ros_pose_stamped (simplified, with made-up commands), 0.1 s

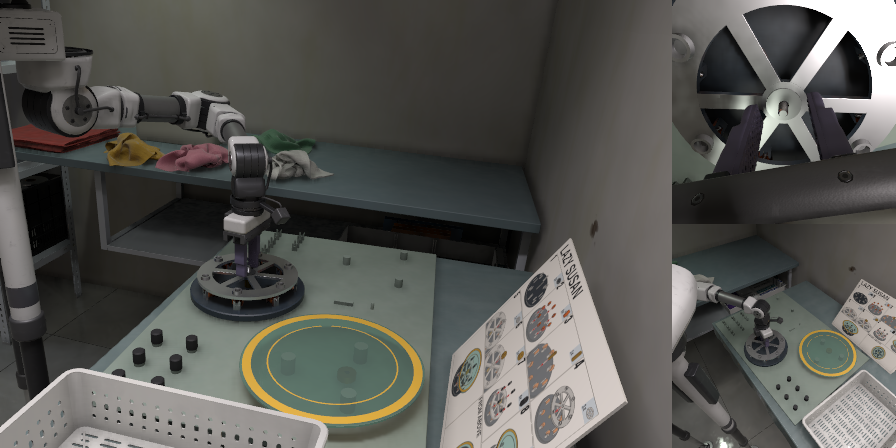R 514 -256 76, 0 0 -100, -83 -56 0, 40. Base. Camera 39 -1178 579, 56 74 -36, 81 -58 7
pose: {position: {x: 0.5136, y: -0.2559, z: 0.0762}, orientation: {x: 0.883, y: -0.468, z: 0.001, w: 0.000}}
gripper: {position: 0.0398}
base: {forward: 0.0000, left: 0.0000, turn_left: 0.000}

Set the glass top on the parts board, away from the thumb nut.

pose: {position: {x: 0.5133, y: -0.2565, z: 0.0902}, orientation: {x: 0.885, y: -0.464, z: -0.005, w: 0.017}}
gripper: {position: 0.0758}
base: {forward: -0.0001, left: 0.0000, turn_left: 0.000}
